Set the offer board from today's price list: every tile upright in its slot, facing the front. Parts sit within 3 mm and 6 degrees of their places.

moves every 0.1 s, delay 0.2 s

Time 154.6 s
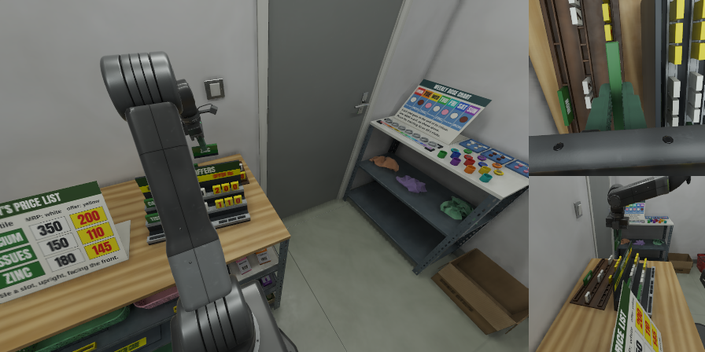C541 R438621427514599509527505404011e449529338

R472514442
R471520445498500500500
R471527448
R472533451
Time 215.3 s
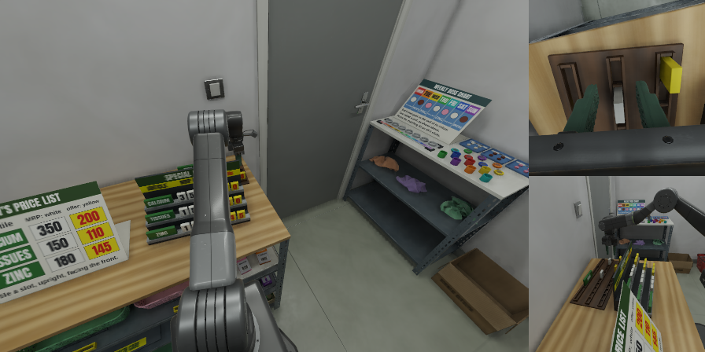C541 R468665463500600500528500404040e462571378

R500523499
R500522499
R500517499
R500511499
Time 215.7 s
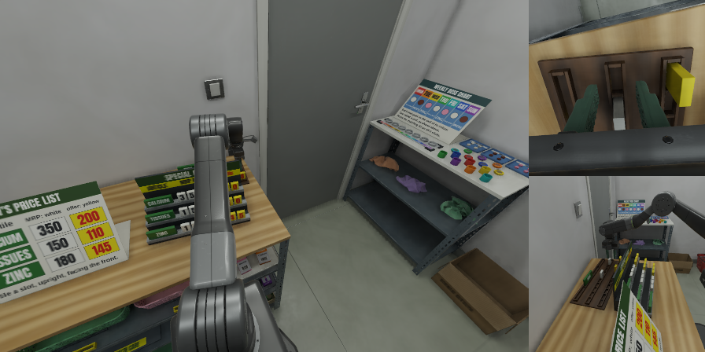C541 R468674463500600500528500404040e462575380

R500508499
hold
R499500498
R499499498501500500477
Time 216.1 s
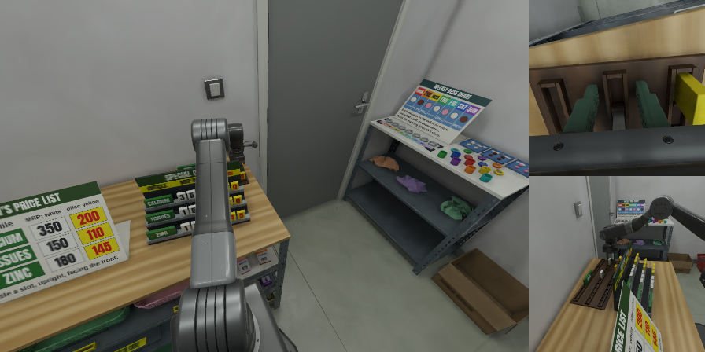C541 R468680463500600500528500404040e462578381

hold
R500498499500500500500
hold
hold
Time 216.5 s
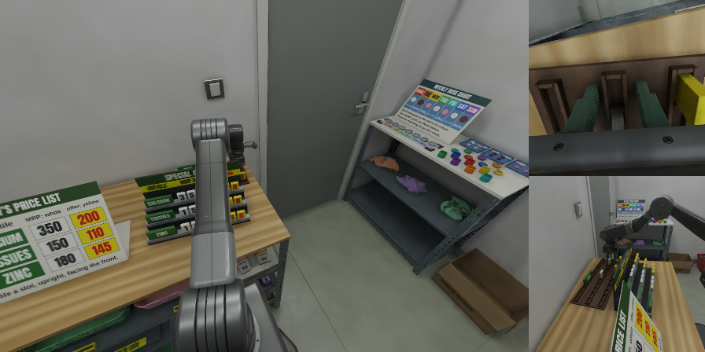C541 R468681463500600500528500404031e462578381

hold
R499499499
R497499499500500500490
R492499498
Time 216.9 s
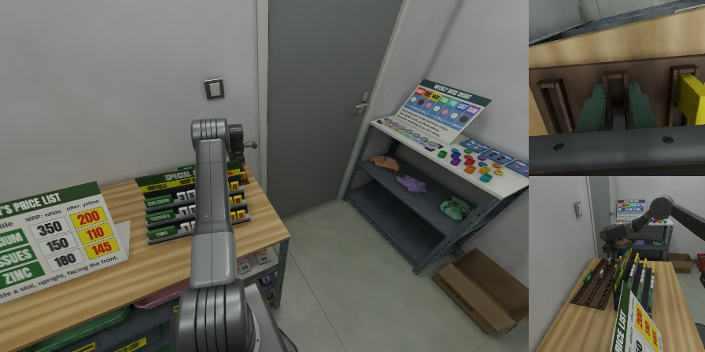C541 R468681463500600500527500404024e462578381

R485499495500499500500
R478499493
R471499491500498500500
R465499490
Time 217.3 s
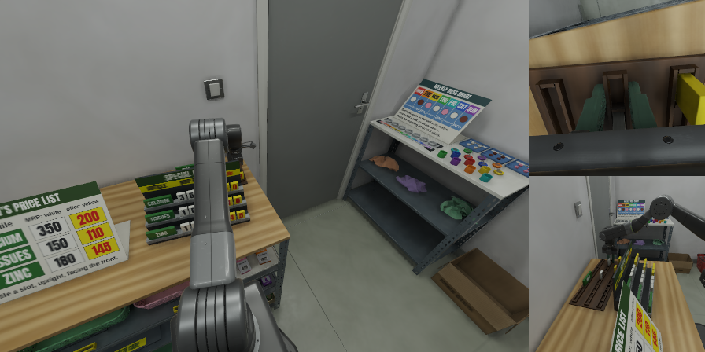C541 R465681462500600500528500404024e460578380

R462499489500498500500
R460499488500498500500
R459499488500497500500
R459499488500497500500
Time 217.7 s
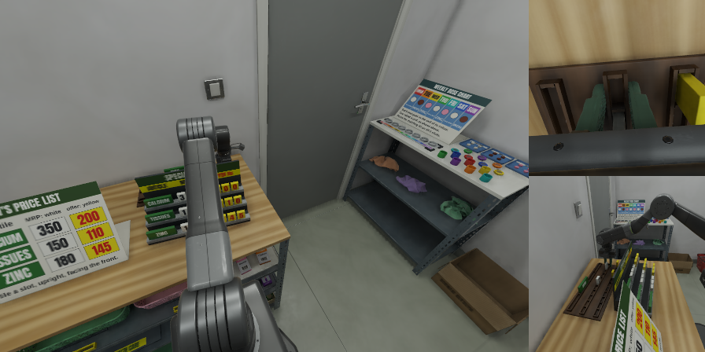C541 R451681459500600500530500404024e452576378

R459499488500497500500
R460499488500497500500
R460499488
R460499488500497500500
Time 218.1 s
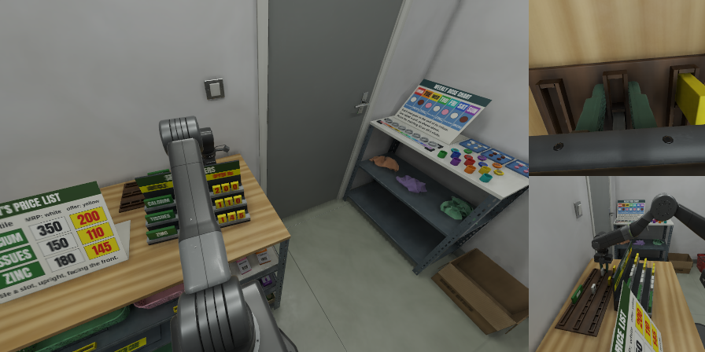C541 R433681455500600500533500405024e442575375

R459499488
R460499489500497500500
R460499489500497500500
R460499489500497500500
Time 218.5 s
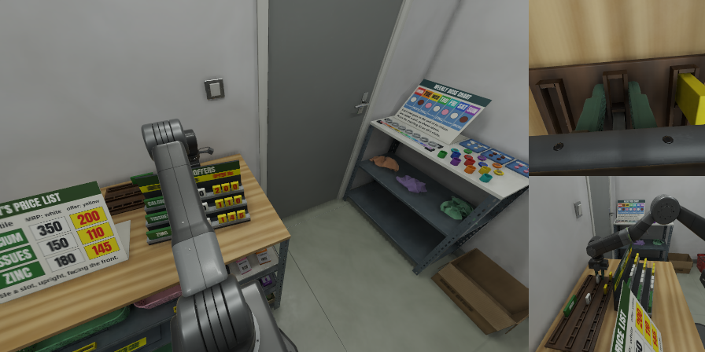C541 R415681450500600500535500406024e433575372

R460499488
R461499488500498500500
R462499489500497500500
R465499490
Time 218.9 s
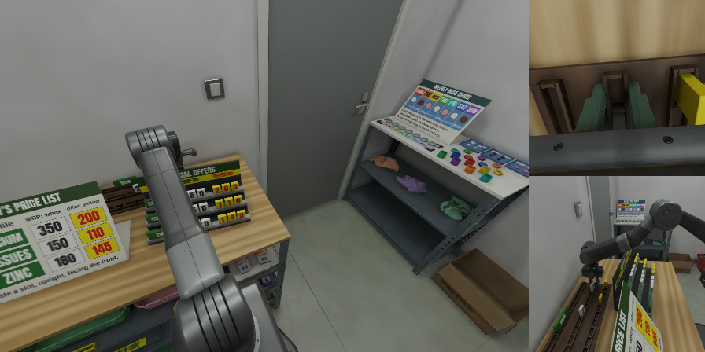C541 R397681446500600500538500407024e423578368

R470499491500498501500
R477499493500498501500
R485499495
R491499497
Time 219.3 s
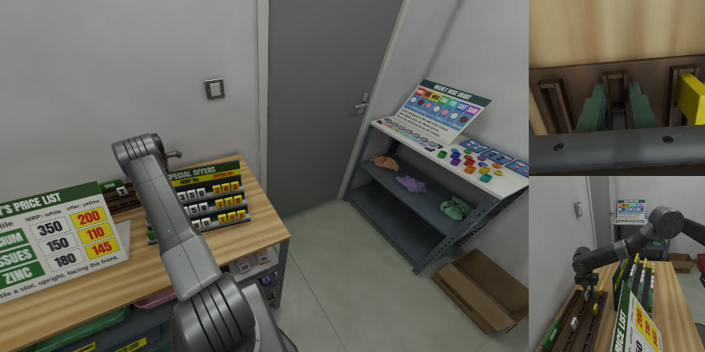C541 R381681442501600500541500409024e415583365

hold
hold
hold
hold
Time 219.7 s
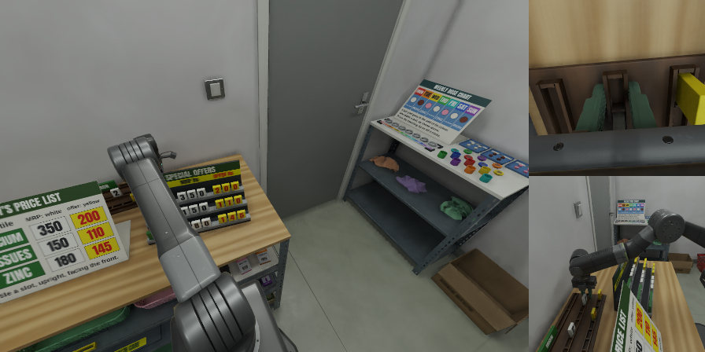C541 R377681441501600500542500409024e413585364

hold
R501499500
hold
hold
R501499500500500501516
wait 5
R501494499
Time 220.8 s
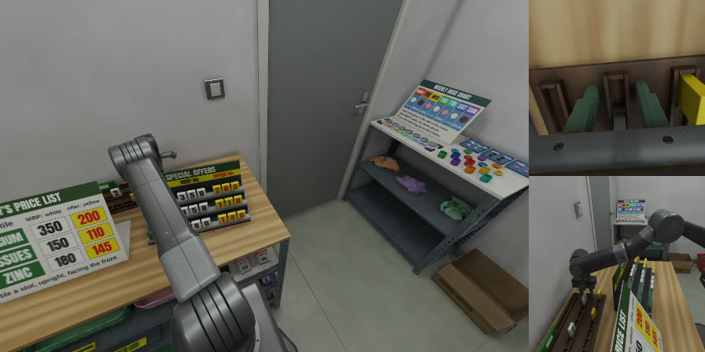C541 R377681441500600500542500409040e413585364

R501486499
R501471499
R502454498
R507443493500504500500
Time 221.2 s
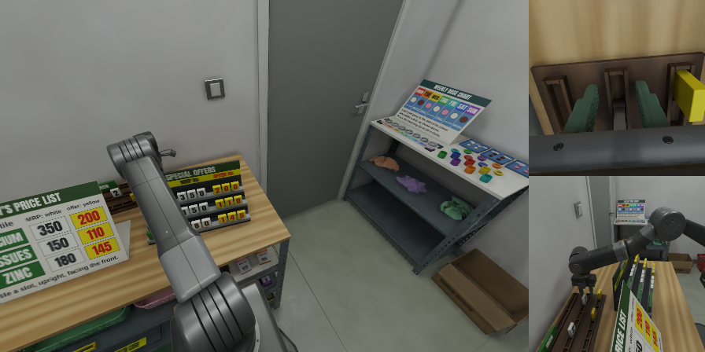C541 R377677441500600500542500409040e414583364

R514441484500511500500
R519442477500517500500
R523444473499520500500
R526447470499522500500
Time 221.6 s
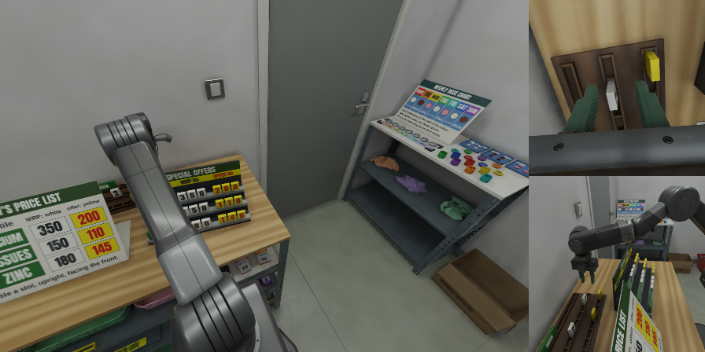C541 R381652437500600501531501405040e418567358

R528449467500524499500
R530452465500526499500
R531454463499527500500
R533457461499528500500
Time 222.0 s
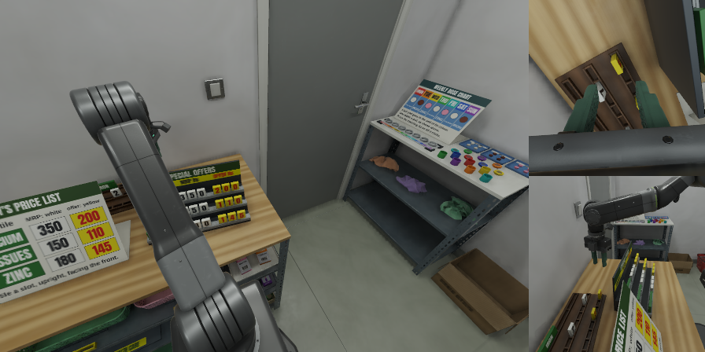C541 R391629423500600501497501400040e428543345

R535461459499530500500
R537466456499532500500
R539472454499534499500
R540479453499535499500
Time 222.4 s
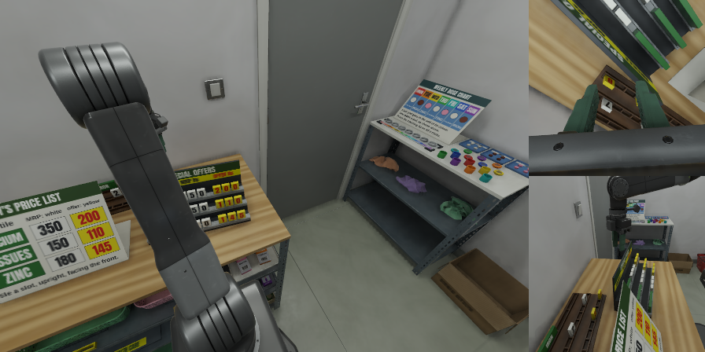C541 R408610403499600501448500414040e445522323

R541487452499536500500
R538495455499533500500
R532502462499528500500
R523505472500521499500
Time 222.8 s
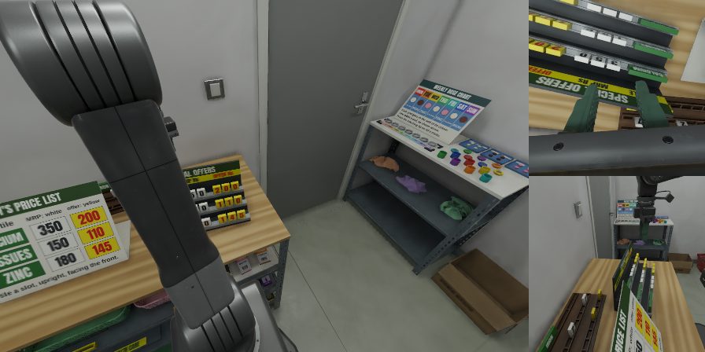C541 R422603385499600501415500447040e456514308

R515504482500513499500
R508503490499507500500
hold
hold
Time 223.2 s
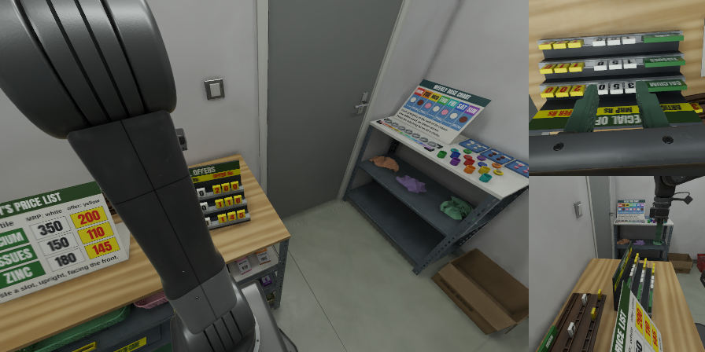C541 R431605374500600500404500472040e464510296

hold
hold
hold
hold
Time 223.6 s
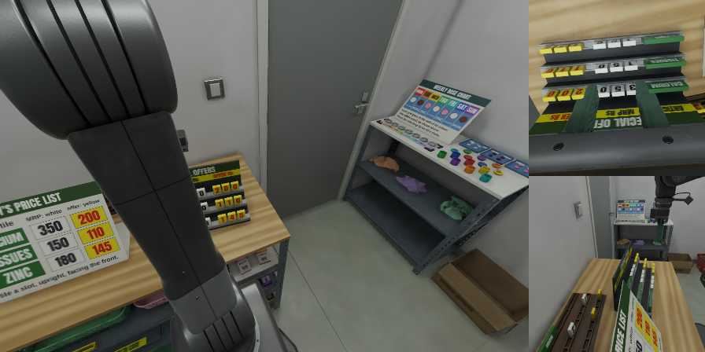C541 R432605374500600500404500473040e465510296

hold
R500500499
hold
hold
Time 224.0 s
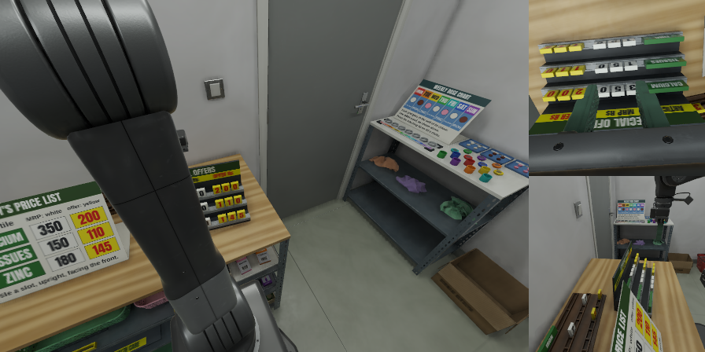C541 R431606374500600500404500473040e465510296

hold
hold
hold
hold
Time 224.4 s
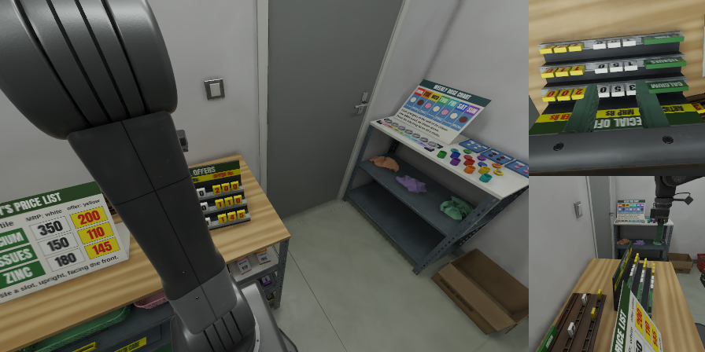C541 R431606374500600500404500473040e465510296

done
